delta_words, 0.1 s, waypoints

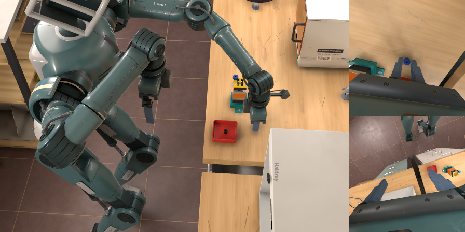R -95 1076 874, 0 100 0, 20 0 98, 110. L 207 1428 1051, 0 100 0, -5 0 -100, 22. Base. Camera 1448, -3 79 61, 100 4 0

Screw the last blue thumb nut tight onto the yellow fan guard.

R right 0 L right 0 tipaway 0 close 22 B499500500
